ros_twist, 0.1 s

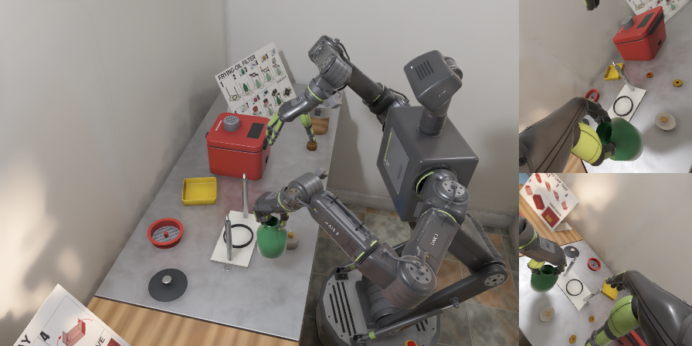R 426 25 363, 0 0 -100, 100 0 0, 96, tips 15 -12 123, 21 106 124, 4 106 125, -13 107 122, -28 104 102. L 492 188 203, 0 1 -100, -73 69 0, 33, tips 14 -22 124, 24 -70 125, 6 -71 126, -10 -43 56, -22 -42 51. Base. Camera 576 973 1049, -5 -76 -65, -100 6 0

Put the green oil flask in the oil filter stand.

right_twist: {linear: {x: 0.000, y: 0.000, z: 0.000}, angular: {x: 0.00, y: 0.00, z: 0.00}}
right_gripper: {position: 0.096}
right_thumb: {thumb_x: 0.000, thumb_y: 0.000, thumb_z: 0.000}
right_index: {index_x: 0.000, index_y: 0.000, index_z: 0.000}
right_middle: {middle_x: 0.000, middle_y: 0.000, middle_z: 0.000}
right_ring: {ring_x: 0.000, ring_y: 0.000, ring_z: 0.000}
right_little: {little_x: 0.000, little_y: 0.000, little_z: 0.000}
left_twist: {linear: {x: 0.123, y: -0.168, z: -0.061}, angular: {x: 0.00, y: 0.00, z: 0.00}}
left_gripper: {position: 0.019}
left_thumb: {thumb_x: 0.000, thumb_y: 0.000, thumb_z: 0.000}
left_index: {index_x: 0.000, index_y: 0.000, index_z: 0.000}
left_middle: {middle_x: 0.000, middle_y: 0.000, middle_z: 0.000}
left_ring: {ring_x: 0.000, ring_y: 0.000, ring_z: 0.000}
left_little: {little_x: 0.000, little_y: 0.000, little_z: 0.000}
cmd_vel: {linear: {x: 0.000, y: 0.000}, angular: {z: 0.00}}
